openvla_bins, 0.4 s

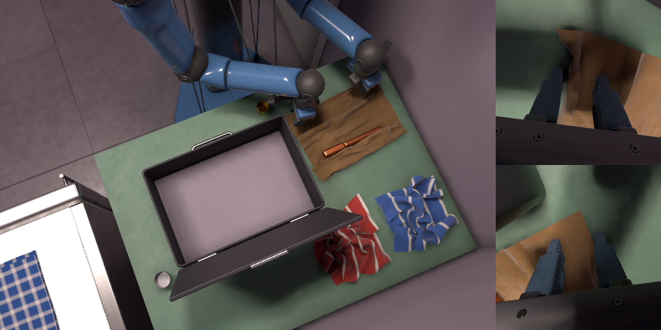R 147 -149 1395, -5 25 97, -25 -94 23, 36. L 343 -247 1417, 11 18 98, 60 77 -21, 36. Base. Camera 1339, 0 -22 -97

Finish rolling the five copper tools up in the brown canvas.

127 128 129 130 128 128 92 128 128 129 128 128 128 98 128 128 128
